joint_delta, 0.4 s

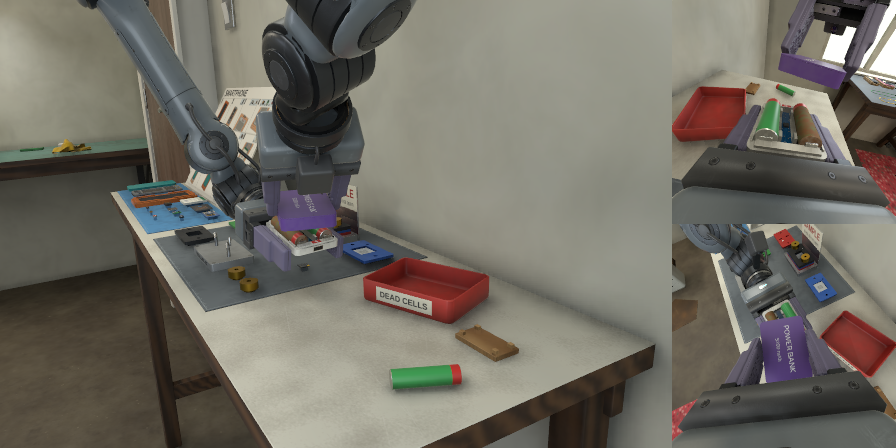R joints 25 38 -82 93 -14 -11 -149, 330 -10 151, 21 70 -69, 96 -28 0, 59. L joints 25 12 -91 27 1 63 -153, 351 27 75, 9 -98 -20, -100 -9 0, 63. Torso joints 726. Base. Camera 100 -534 277, 44 86 -27, 88 -47 -5

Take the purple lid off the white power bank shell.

R316480532479820352540486 L500501500501500500500482 B500500500
